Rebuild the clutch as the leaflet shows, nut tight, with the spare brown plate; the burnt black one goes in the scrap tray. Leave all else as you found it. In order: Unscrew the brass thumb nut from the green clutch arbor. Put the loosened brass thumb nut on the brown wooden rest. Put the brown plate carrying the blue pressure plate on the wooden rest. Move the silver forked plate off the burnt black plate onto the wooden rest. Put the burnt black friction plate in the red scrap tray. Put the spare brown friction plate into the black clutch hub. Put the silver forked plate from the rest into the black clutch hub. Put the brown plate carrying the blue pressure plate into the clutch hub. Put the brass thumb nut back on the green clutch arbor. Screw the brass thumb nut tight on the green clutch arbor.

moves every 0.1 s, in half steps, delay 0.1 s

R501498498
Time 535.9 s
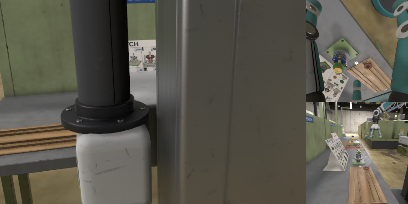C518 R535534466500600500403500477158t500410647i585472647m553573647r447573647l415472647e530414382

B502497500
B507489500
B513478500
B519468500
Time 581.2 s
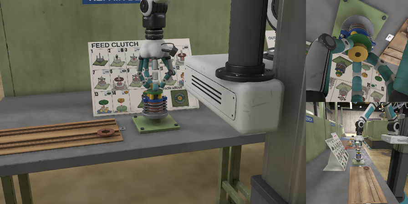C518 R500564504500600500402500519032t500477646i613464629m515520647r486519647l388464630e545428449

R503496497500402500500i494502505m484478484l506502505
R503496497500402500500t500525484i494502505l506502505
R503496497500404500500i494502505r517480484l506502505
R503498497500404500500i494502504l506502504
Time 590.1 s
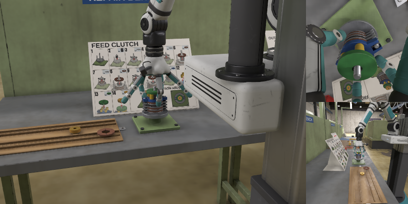C518 R500578504500600500474500596069t500458647i613463629m524534646r475534647l388464629e539434455

hold
R503498497t500503500m499497500r502497500
Rt500507500m497495500r504494500
R503498499t500510500m495492500r506492500
Rt500505500m494492500r503496500
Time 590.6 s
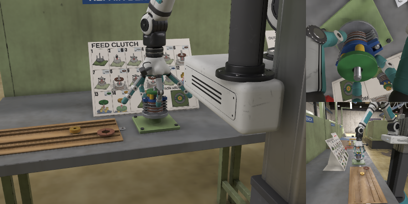C518 R500578504500600500474500596065t500460647i613463629m524533646r476533647l388464629e539434455

Rt500501500m497496500r503495500
Rt500506498m498497499r503496499
Rt500518492i497501503m492489494r509488494l503501503
Rt500528486i494502505m487481489r514481489l505501504
Rt500530484i494502506m485479488r515479487l506502505
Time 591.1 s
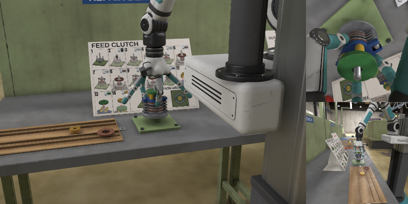C518 R500578504500600500474500596052t500465647i613463629m520527647r481526647l388464629e539434456

Ri494502505l506502505
R503486499i494502505l506502505
R503468499i494502505m486479488l506502504
R503450499i494502504r514479488l506502504
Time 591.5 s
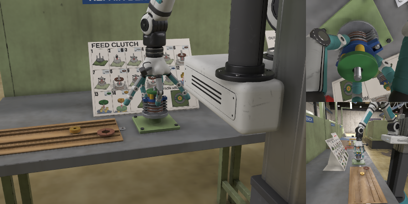C518 R500578504500600500474500596049t500467646i605466636m519527646r482526646l395466636e540434455

R501438498i497501502l507502504
R501430498i498501501l507502504
R497432497i496501502l507502504
R478444489
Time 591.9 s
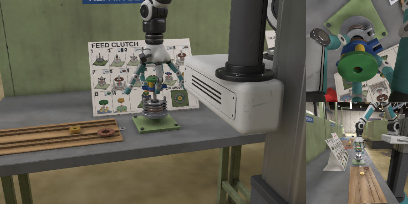C518 R500568504500600500474500596049t500467646i599468640m520527646r482526646l402468640e544428449

R448458475i495501503l505502503
R422472464i495501502
R408486456
R404494455
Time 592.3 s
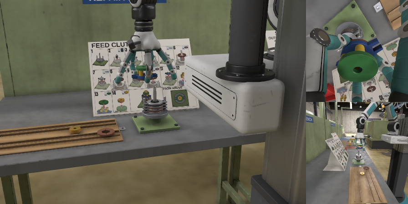C518 R492557500500600500474500596049t500467646i595469643m520527646r481526646l409470644e543426444

R402494454i497501501
R402494454
R402496454
R402500454
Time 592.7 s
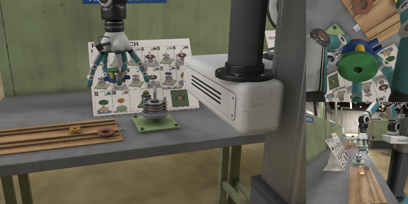C518 R468556490501600500474500596049t500467646i590470644m520527646r481525646l410471645e532431442

R402504454
R403510452
R404518455
R408530456
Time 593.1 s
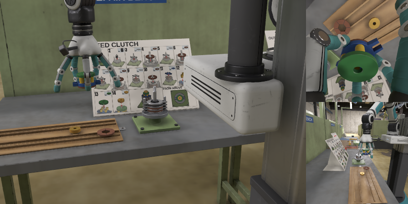C518 R448558481501600500474500596049t500467646i589471645m520527646r481525646l410471645e520439439

R413542459
R422556462
R433570469
R450584475
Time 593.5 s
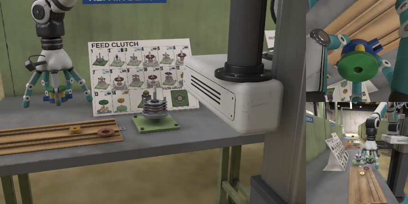C518 R426568471501600500474500596049t500467646i589471645m520527646r481525646l410471645e507453438

R468594483
R484586491
R496566499
R503542499
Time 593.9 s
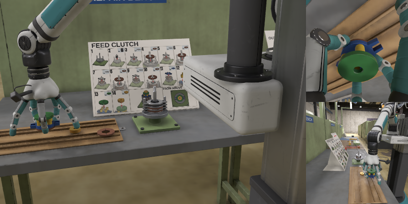C518 R418586467501600500474501596049t500467646i589471645m520527646r481525646l410471645e498470438

R504526500
R503510499
R503502499t500528485m486478487r515480488
hold
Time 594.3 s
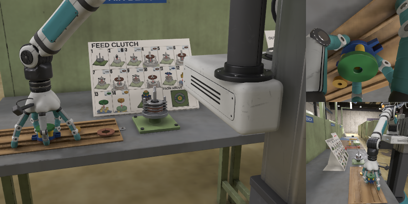C518 R417596467500600500474500596049t500467646i589471645m520527646r481525646l410471645e496475438

hold
R503498499t500522490m489483491r511485492
Rt500508497m496494498r504495498
Rt500499500m500500501r500500501
Rm500501500r499500500
R503500499r500500499
Rt500500499m500500499r500501499
Rt500498500i502500499m502502500r498503500l498500499
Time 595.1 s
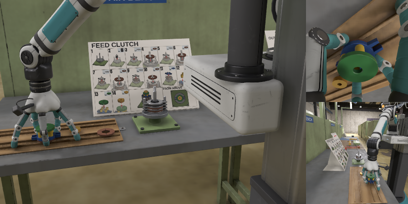C518 R417596467500600500474500596053t500465646i589471645m521529646r480527646l410471645e496475438

Rt500493500i509497496m504506500r495507500l494498497
Rt500492500i513496493m505507500r495507500l482494489
Rt500495500i515495490m505507500r496507500l483495489
R503494499i513496491m504505500r497505500l488496491
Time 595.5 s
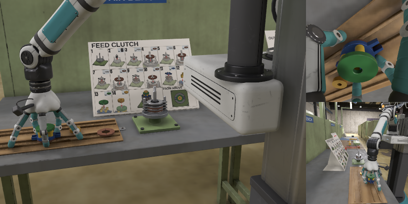C518 R417596467500600500474500596067t500458646i599468640m524534646r476533646l398467638e496475438

R503478499i510497492
R503456499500502500500i506498495m500499500r500500501l494498495
R503432499i503499497m498498500r501498500l493498494
R506416500i503499498m498497500l494498494
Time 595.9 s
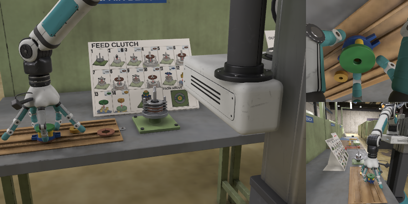C518 R417590467500600500474500597073t500457646i609464632m527537646r474536647l392465633e497472438

R521404506i504499496l497499497
R542402515i502499498
R566416529
R590436538
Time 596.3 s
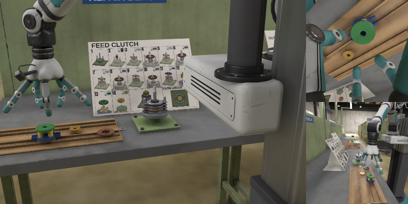C518 R421572469500600500474500597070t500457646i613463629m525534646r475535646l387464629e504457437

R605458544
R611476547
R612488547
R612494547
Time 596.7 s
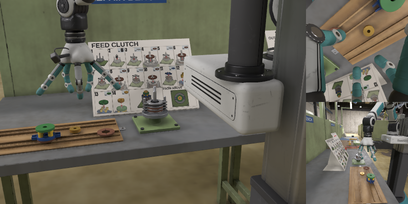C518 R443563478499600500474500597069t500457646i613463629m525534646r475535646l387463629e518441440

R612498547
R612498547
R612498547
R612498547
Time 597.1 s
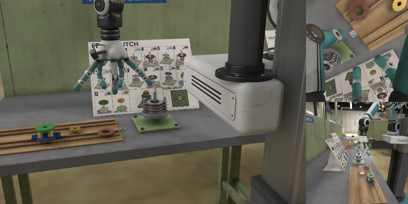C518 R470562490499600500474500597069t500457646i613463629m525534646r475535646l387463629e530433443

R612500547501498498500
R609502546
R593514537
R571528528
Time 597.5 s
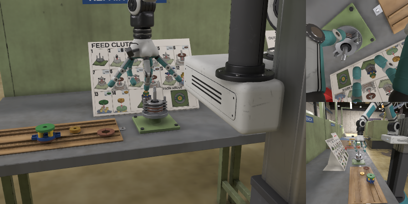C518 R493563501500600500473500596069t500457646i613463629m525534646r475535646l387463629e541428447

R539546516
R514558503
R503554499
R503540499
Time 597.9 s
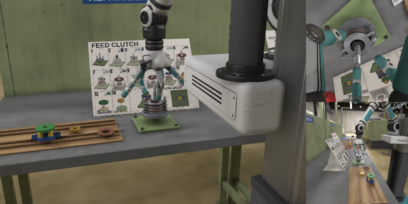C518 R500574504500600500473501596069t500457646i613463629m525534646r475535646l387463629e541432453

R503524499
R503514499
hold
R501500498
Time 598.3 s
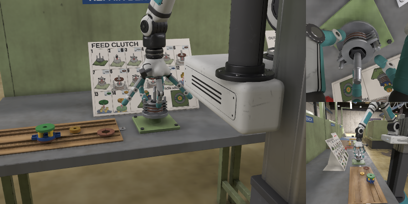C518 R500580504500600500473500596069t500457646i613463629m525534646r475535646l387463629e539435456

hold
R503498499
Rr501499500
Rt500504500m497497500r503496500
Rt500508500m495494500r505494500
Rt500510500m494492500r506492500
